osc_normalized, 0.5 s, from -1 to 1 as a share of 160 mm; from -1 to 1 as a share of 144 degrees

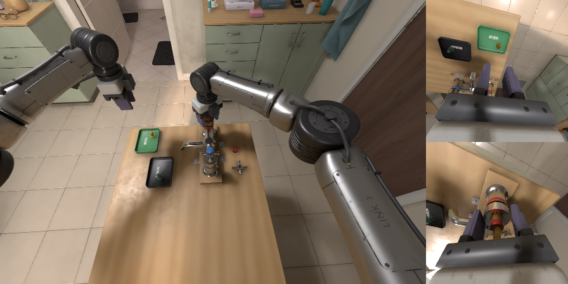R 658 -12 112, 0 0 -100, 54 -84 1, 51. L 656 249 209, 0 0 -100, 100 1 0, 26. Base. Camera 231 -5 588, 55 -4 -83, -6 -100 0

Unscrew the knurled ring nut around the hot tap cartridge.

[-0.001, -0.002, -0.005, 0.003, 0.000, -0.427, -0.09, 0.000, 0.000, 0.000, 0.000, 0.000, 0.000, 0.44, 0.000, 0.000, 0.000]
